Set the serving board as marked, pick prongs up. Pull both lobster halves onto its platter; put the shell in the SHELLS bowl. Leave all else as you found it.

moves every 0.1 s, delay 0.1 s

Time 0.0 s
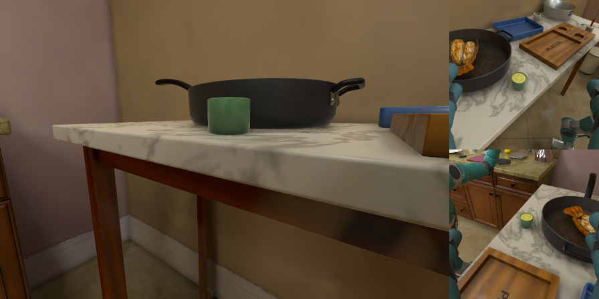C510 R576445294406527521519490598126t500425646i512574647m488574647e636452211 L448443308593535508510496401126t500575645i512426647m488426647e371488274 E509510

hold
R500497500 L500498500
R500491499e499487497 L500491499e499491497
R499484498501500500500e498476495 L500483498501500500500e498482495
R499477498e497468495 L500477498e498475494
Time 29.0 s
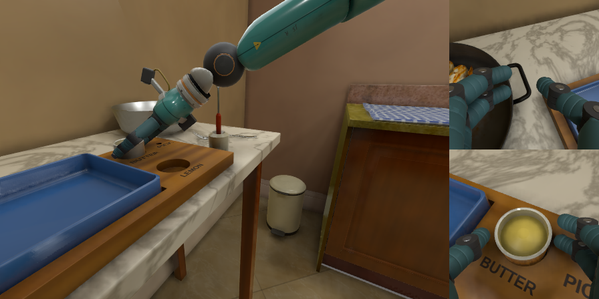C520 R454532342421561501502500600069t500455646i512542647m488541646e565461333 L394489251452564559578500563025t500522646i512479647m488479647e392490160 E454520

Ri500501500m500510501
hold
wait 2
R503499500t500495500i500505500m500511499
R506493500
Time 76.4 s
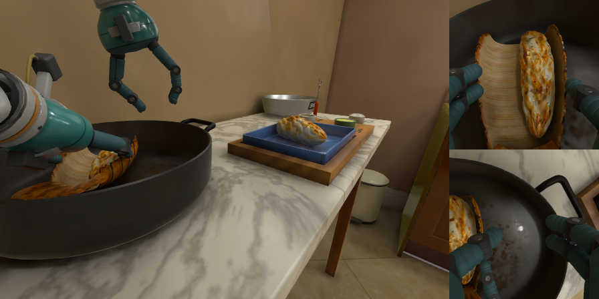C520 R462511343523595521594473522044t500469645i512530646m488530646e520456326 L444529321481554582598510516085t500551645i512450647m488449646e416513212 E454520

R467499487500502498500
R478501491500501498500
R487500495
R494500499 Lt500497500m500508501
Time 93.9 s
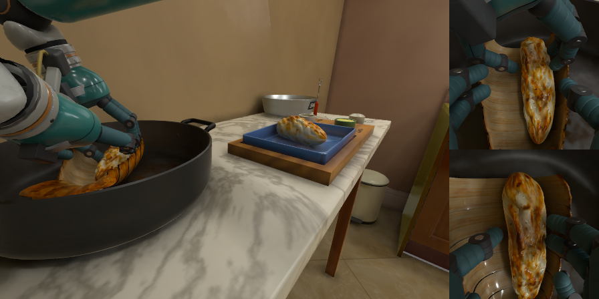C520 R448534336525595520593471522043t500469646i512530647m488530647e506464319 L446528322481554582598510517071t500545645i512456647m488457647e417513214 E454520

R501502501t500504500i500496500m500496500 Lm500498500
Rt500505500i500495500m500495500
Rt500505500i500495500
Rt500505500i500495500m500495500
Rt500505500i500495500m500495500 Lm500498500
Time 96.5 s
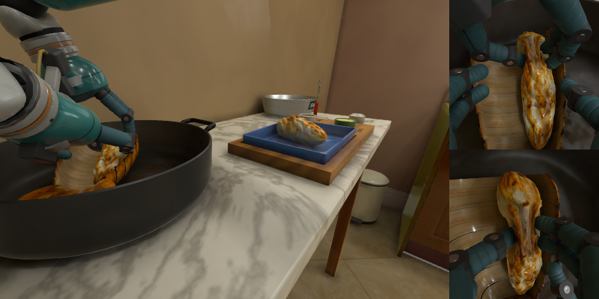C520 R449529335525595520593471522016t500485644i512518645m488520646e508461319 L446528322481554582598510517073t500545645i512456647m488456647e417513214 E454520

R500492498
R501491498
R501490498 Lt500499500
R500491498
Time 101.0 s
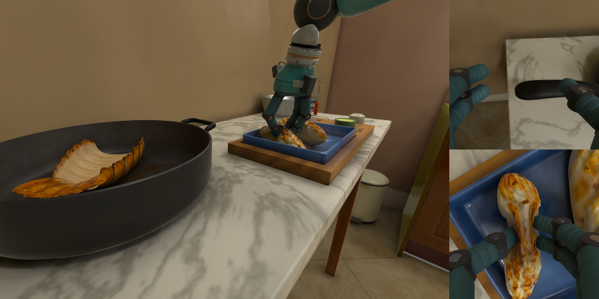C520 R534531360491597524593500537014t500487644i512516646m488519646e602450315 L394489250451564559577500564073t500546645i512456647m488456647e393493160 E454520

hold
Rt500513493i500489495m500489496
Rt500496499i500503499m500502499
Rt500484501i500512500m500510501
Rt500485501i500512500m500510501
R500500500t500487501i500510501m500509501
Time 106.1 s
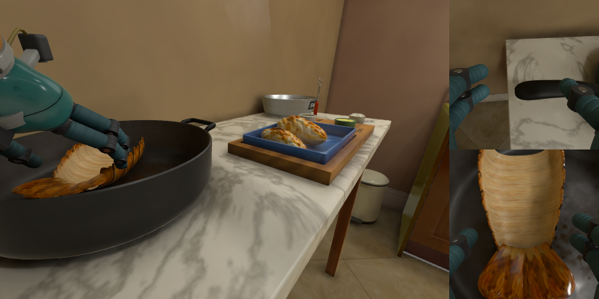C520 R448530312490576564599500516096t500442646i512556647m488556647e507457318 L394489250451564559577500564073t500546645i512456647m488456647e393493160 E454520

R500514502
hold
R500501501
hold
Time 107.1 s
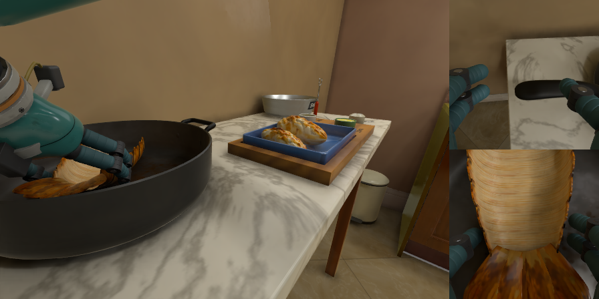C520 R448535313490577563599500516085t500448646i512550647m488550647e507459318 L394489250451564559577500564073t500546645i512456647m488456647e393493160 E454520

Rt500501500m500496500
Rt500502500i500495500m500496500
Rt500503500i500495500m500496500
Rt500504500i500495500m500496500
Ri500495500m500496500
Rt500503500i500495500m500496500
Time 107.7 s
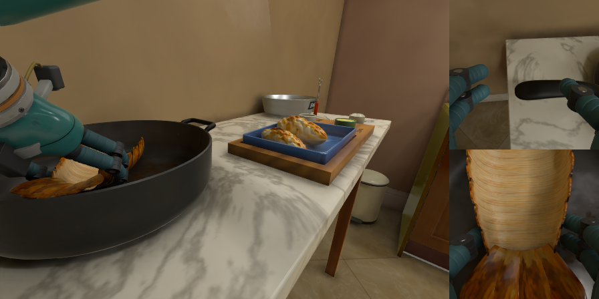C520 R448535313490577563599500516076t500452646i512544647m488545647e507459318 L394489250451564559577500564073t500546645i512456647m488456647e393493160 E454520

Rt500503500i500500499m500495500
Rt500499500i500501500
Rm500495500
Rm500495500
Rm500495500
Rm500495500
Rm500495500
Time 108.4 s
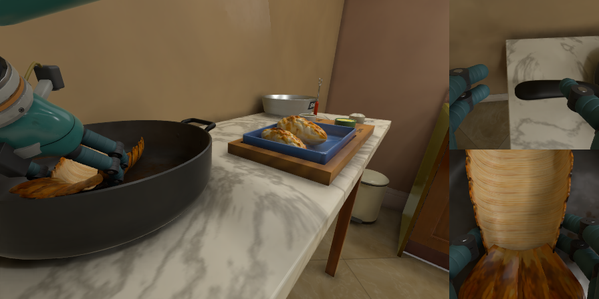C520 R448535313490577563599500516072t500451646i512545647m488536647e507459318 L394489250451564559577500564073t500546645i512456647m488456647e393493160 E454520

Rm500495500
Rm500499500
Rt500505500i500497500m500498499
Rt500509500i500495500m500495499
Rt500511500i500493500m500493499
Rm500492499
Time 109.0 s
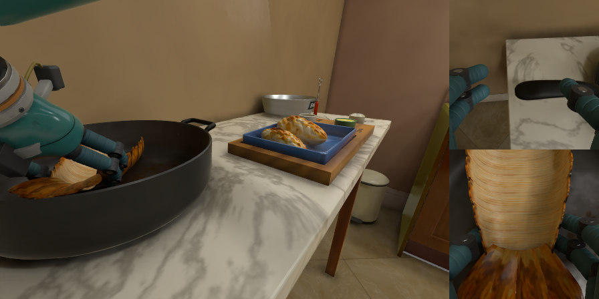C520 R448535313490577563599500516066t500454646i512542647m488533647e507459318 L394489250451564559577500564073t500546645i512456647m488456647e393493160 E454520

Rt500509499i500493499m500491498
Rt500509499i500493499
hold
R500499500m500492499
R500495500
R500489500
R500480500
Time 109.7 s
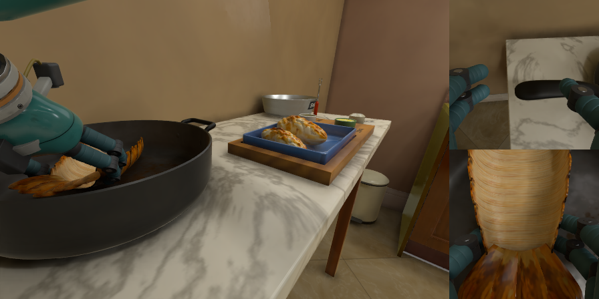C520 R448533313490577563599500516065t500454645i512541646m488532646e508458318 L394489250451564559577500564073t500546645i512456647m488456647e393493160 E454520

R500471500
R500464500
R500460500e508474497
R500457500e508473496
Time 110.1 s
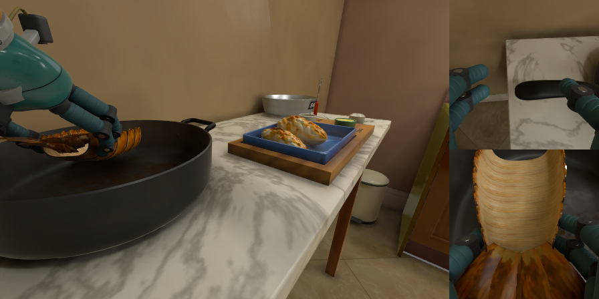C520 R448519313490577563599500516065t500455645i512541646m488532646e511449318 L394489250451564559577500564073t500546645i512456647m488456647e393493160 E454520

R500456499e509474496
R500461500
R500465500
R500476500
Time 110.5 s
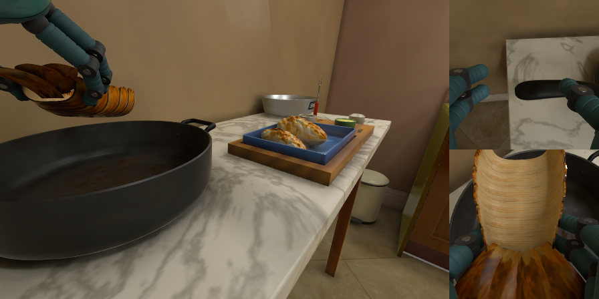C520 R448502313490577563599500516065t500455645i512541646m488532646e514440317 L394490250451564559577500564073t500546645i512456647m488456647e393493160 E454520

R500485500
R500493500
R500497500
hold
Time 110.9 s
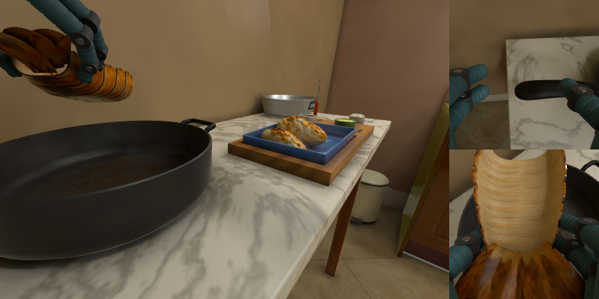C520 R448498313490577563599500516065t500455645i512541646m488532646e515438316 L394490250451564559577500564073t500546645i512456647m488456647e393493160 E454520

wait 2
B500498500
B500495500
B499491500
B499486500
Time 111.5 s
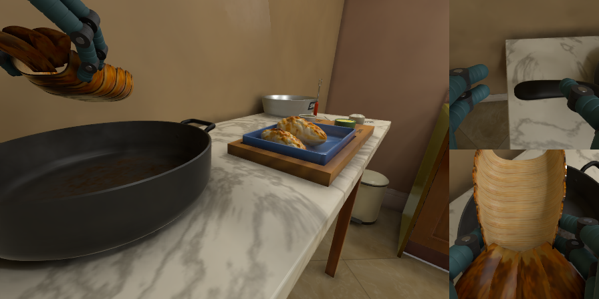C520 R448498313490577563599500516065t500455645i512541646m488532646e516438317 L394490250451564559577500564073t500546645i512456647m488456647e394493161 E454520

B499482500
B498479500
B498476500
B498473500
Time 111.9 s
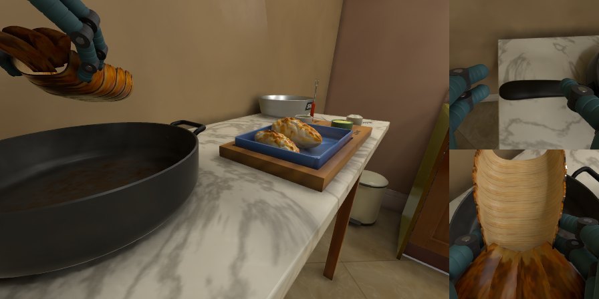C520 R448498313490577563599500516065t500455645i512541646m488532646e516438317 L394490250451564559577500564073t500546645i512456647m488456647e394493161 E454520

B498470500
B497468500
B497466500
B497464500
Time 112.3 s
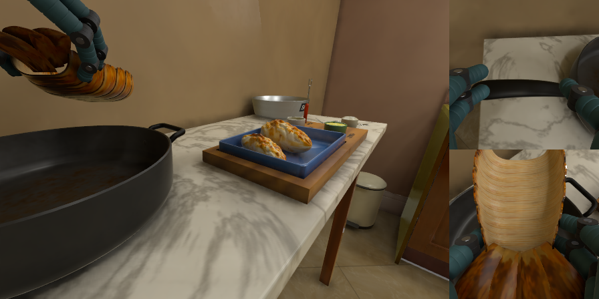C520 R448498313490577563599500516065t500455645i512541646m488532646e517438318 L394490250451564559577500564073t500546645i512456647m488456647e395493161 E454520

B497462500
B497462500
B497461500
B497461500
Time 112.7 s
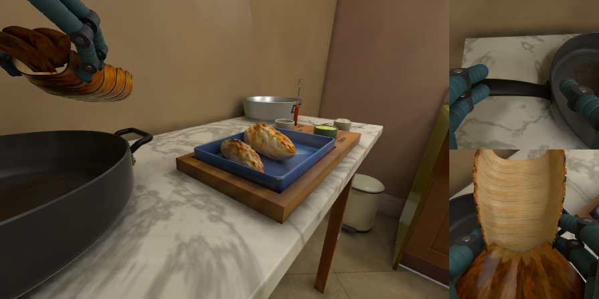C520 R448498313490577563599500516065t500455645i512541646m488532646e517438318 L394490250451564559577500564073t500546645i512456647m488456647e395493161 E454520

B497461500
B497462500
B497463500
B498465500
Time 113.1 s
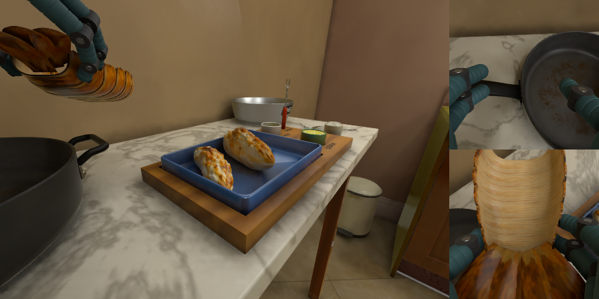C520 R448498313490577563599500516065t500455645i512541646m488532646e516438318 L394490250451564559577500564073t500546645i512456647m488456647e394493161 E454520

B498466500
B498468500
B497470500
B498474500
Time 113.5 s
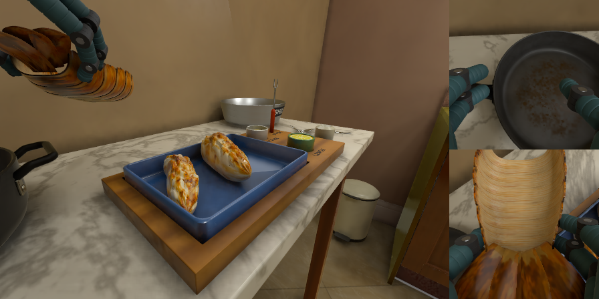C520 R448498313490577563599500516065t500455645i512541646m488532646e516438317 L394490250451564559577500564073t500546645i512456647m488456647e394493161 E454520

B498477500
B498480499
B499483500
B499487500
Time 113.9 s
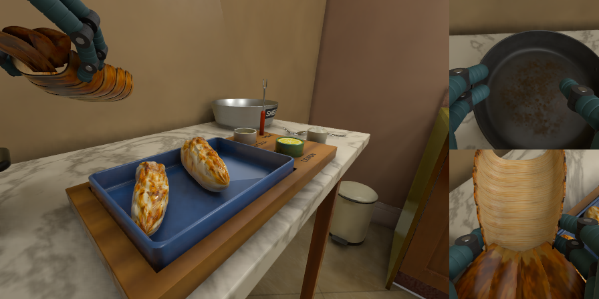C520 R448498313490577563599500516065t500455645i512541646m488532646e516438317 L394490250451564559577500564073t500546645i512456647m488456647e394493160 E454520

B499492500
B500496500
hold
hold
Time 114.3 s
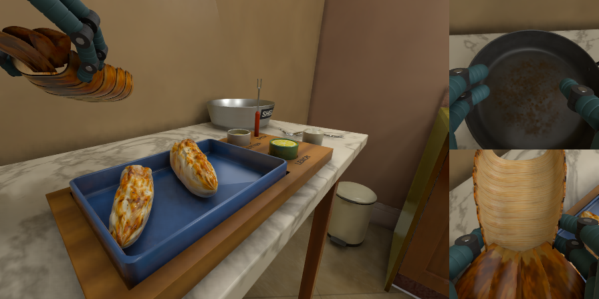C520 R448498313490577563599500516065t500455645i512541646m488532646e515438316 L394489250451564559577500564073t500546645i512456647m488456647e393493160 E454520

hold
hold
R503499504
R507500510
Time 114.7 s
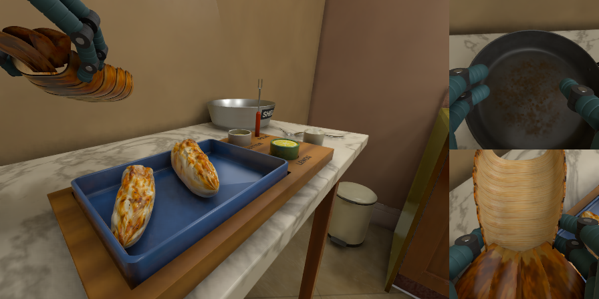C520 R448498313490577563599500516065t500455645i512541646m488532646e516438317 L394490250451564559577500564073t500546645i512456647m488456647e393493160 E454520

R513500520500499500500
R518500529
R524499538500499500500
R528499544
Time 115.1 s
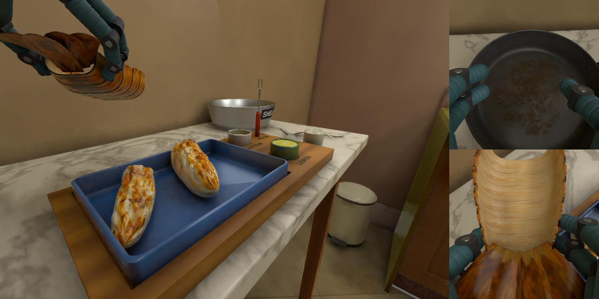C520 R455498323489577563599500517065t500455645i512541646m488532646e527439323 L394490250451564559577500564073t500546645i512456647m488456647e393493160 E454520

R530499547500499500500
R529500547
R529499546500499500500e545502508
R530498547500498500500e544503505
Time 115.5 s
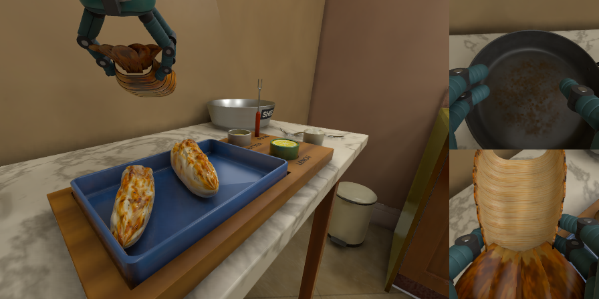C520 R467498343488577562598500518065t500455645i512541646m488532646e547441328 L394490250451564559577500564073t500546645i512456647m488456647e393493160 E454520

R529498546500498500500e542504503
R529499546e537505501
R530499547500499500500e534505499
R529499547
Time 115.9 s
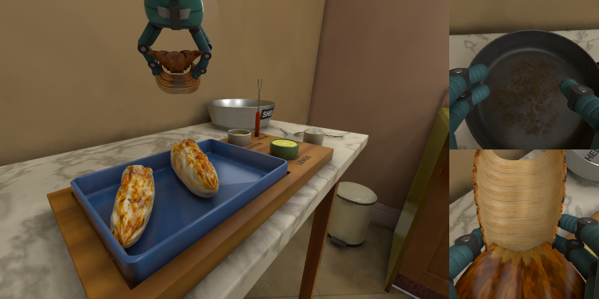C520 R480497363487578562598500520065t500455645i512541646m488532646e563443329 L394490250451564559577500564073t500546645i512456647m488456647e393493160 E454520

R529499547500499500500
R529500547500498500500
R529498547500498500500
R529498546
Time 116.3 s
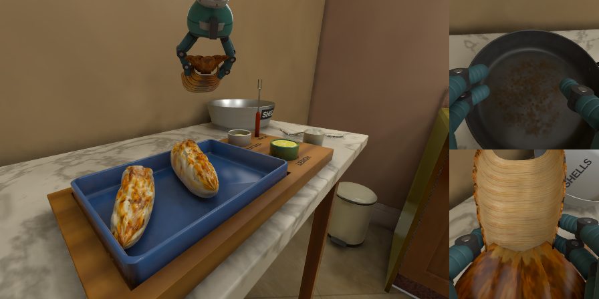C520 R493497383486578561597500523065t500455645i512541646m488532646e574446327 L394490250451564559577500564073t500546645i512456647m488456647e393493160 E454520

R529499545500499500500
R529499546500498500500
R529499547e503502500
R529498545500499500500
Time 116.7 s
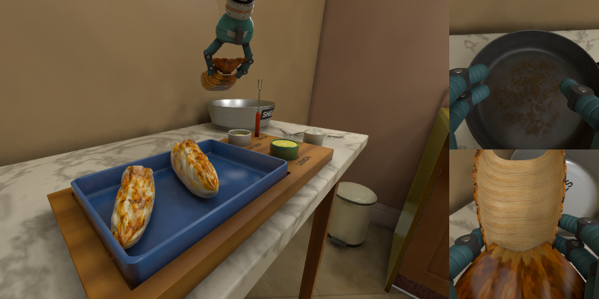C520 R506497403485579560597500525065t500455645i512541646m488532646e577448327 L394490250451564559577500564073t500546645i512456647m488456647e393493160 E454520

R526498540500499500500
R521498534
R514500523501499500500
R508500514
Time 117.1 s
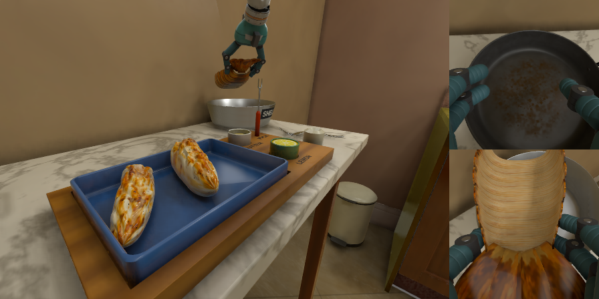C520 R516496419484579559597500526065t500455645i512541646m488532646e575449329 L394489250451564559577500564073t500546645i512456647m488456647e393493160 E454520

R504499506
hold
hold
hold
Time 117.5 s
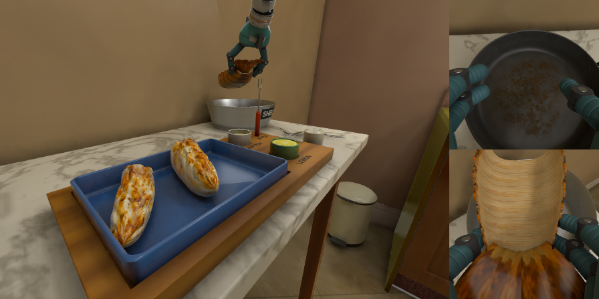C520 R518496421484579560596500526065t500455645i512541646m488532646e574450329 L394489250451564559577500564073t500546645i512456647m488456647e393493160 E454520

hold
hold
R499500500
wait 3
R501504501
R502510502
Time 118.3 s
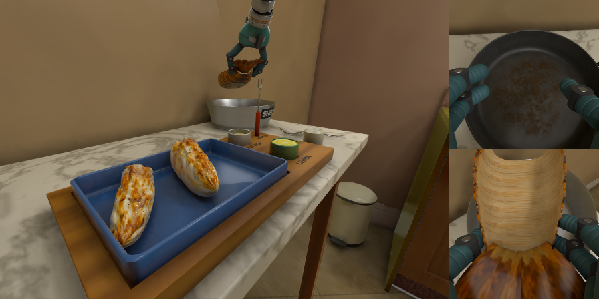C520 R517496421484579560596500526065t500455645i512541646m488532646e574450329 L394489250451564559577500564073t500546645i512456647m488456647e393493160 E454520

R503520503
R504528505
R504534505
R503536503
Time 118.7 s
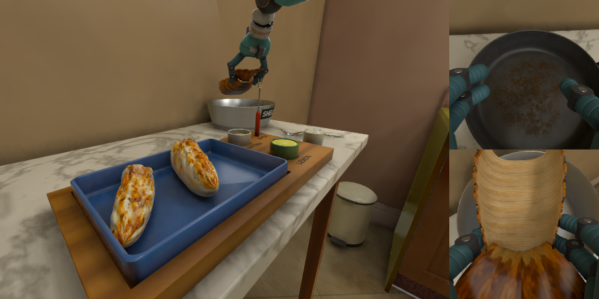C520 R519506423484579560596500526065t500455645i512541646m488532646e574454330 L394489250451564559577500564073t500546645i512456647m488456647e393493160 E454520

R501536501
R501535500
R500531500
R500527500e494507503
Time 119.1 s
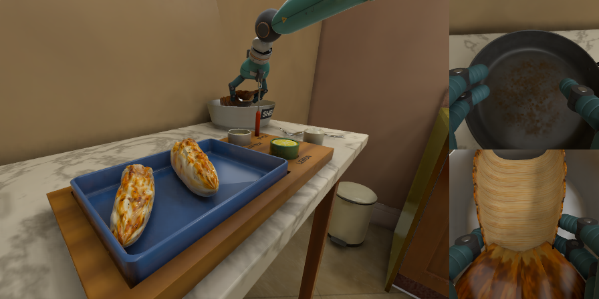C520 R520521424484579560596500526065t500455645i512541646m488532646e573459331 L394489250451564559577500564073t500546645i512456647m488456647e393493160 E454520

R500519500
R500512500
R500507500
hold
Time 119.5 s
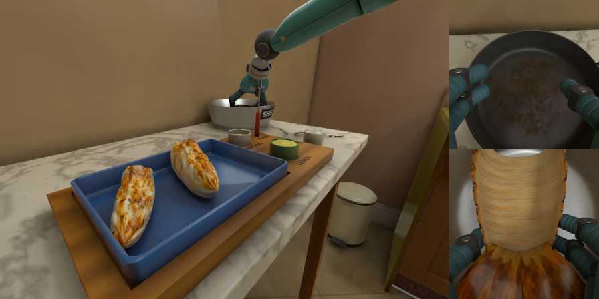C520 R519528424484578560596500526065t500455645i512541646m488532646e572461332 L394490250451564559577500564073t500546645i512456647m488456647e393493160 E454520

hold
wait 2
Rt500506500i500495500m500495500
Rt500502500i500498500m500498500
Rt500499500i500501500m500501500
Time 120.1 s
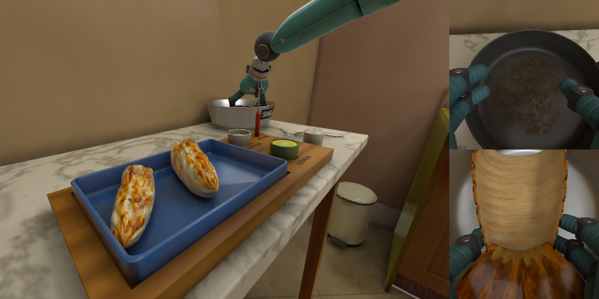C520 R519528424483578560596500526065t500455645i512542646m488533647e572461332 L394490250451564559577500564073t500546645i512456647m488456647e393493160 E454520

Rt500498500i500502500m500502500
Rt500497500i500503500m500503500
Rt500496500i500504500m500505500
Rt500489500i500511500m500519500
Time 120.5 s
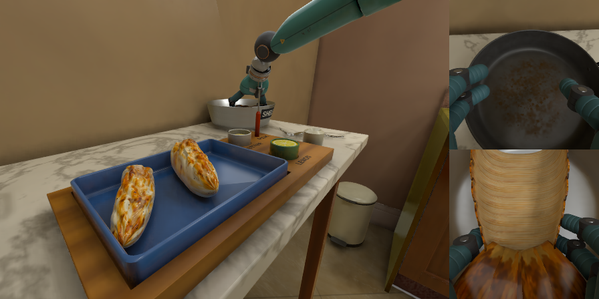C520 R519529424484579560596500526071t500451645i512545646m488535647e572461332 L394489250451564559577500564073t500546645i512456647m488456647e393493160 E454520

Ri500511500m500520500
Rt500495500
R500500500
hold
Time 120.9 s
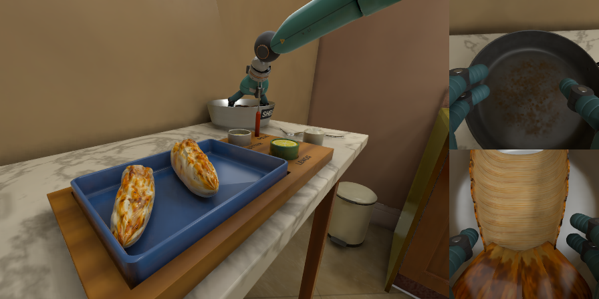C520 R519529424484578560596500526094t500444645i512555646m488555647e572461332 L394489250451564559577500564073t500546645i512456647m488456647e393493160 E454520

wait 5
R500495500
R500489499
R500479499
R501471498
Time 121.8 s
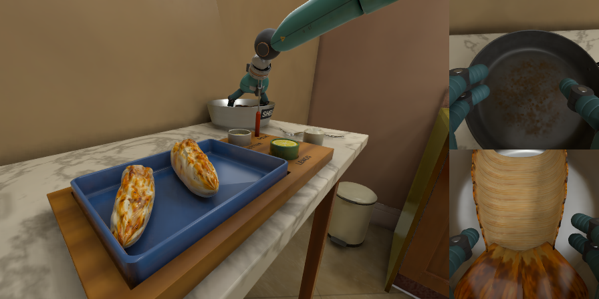C520 R519526424484578560596500526094t500444645i512555646m488555647e573459331 L394489250451564559577500564073t500546645i512456647m488456647e393493160 E454520

R501465498499500500500
R501462498
R501460498
R502460495
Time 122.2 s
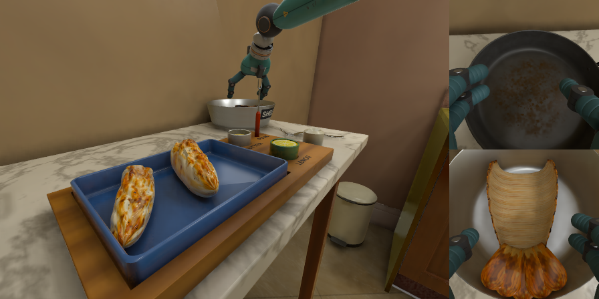C520 R520510423484579559596500526094t500444645i512555646m488555647e575454330 L394489250451564559577500564073t500546645i512456647m488456647e393493160 E454520

R503460487
R506461480
R507467477
R507475478
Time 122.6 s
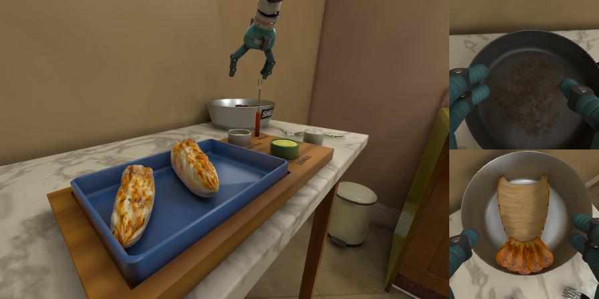C520 R521494417484579559596500527094t500444645i512555646m488555647e582448326 L394489250451564559577500564073t500546645i512456647m488456647e393493160 E454520

R505483484500500500500
R502489490
hold
R500499499
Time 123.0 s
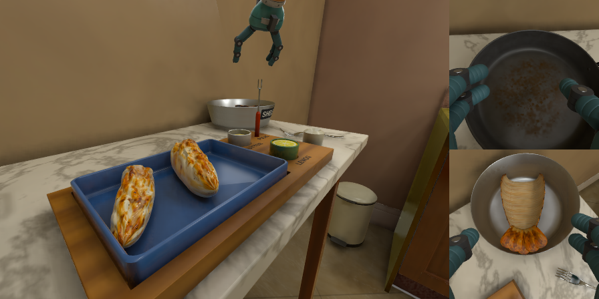C520 R523487410484579560596500527094t500444645i512555646m488555647e586447324 L394490250451564559577500564073t500546645i512456647m488456647e393493160 E454520

hold
hold
hold
hold
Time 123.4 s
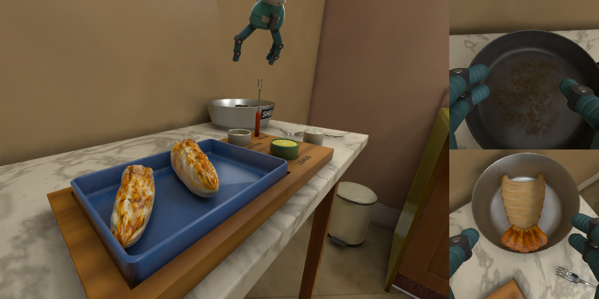C520 R523487410484579559596500526094t500444645i512555646m488555647e586447324 L394489250451564559577500564073t500546645i512456647m488456647e393493160 E454520

hold
hold
hold
hold
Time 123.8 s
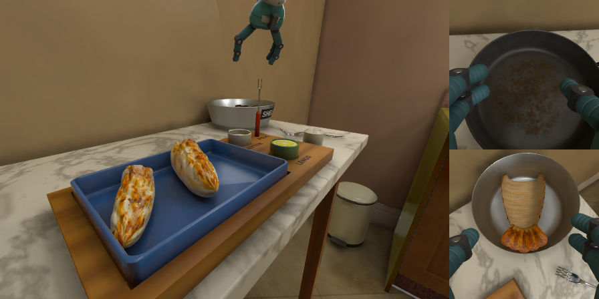C520 R523487410484579559596500527094t500444645i512555646m488555647e586447324 L394489250451564559577500564073t500546645i512456647m488456647e393493160 E454520

done
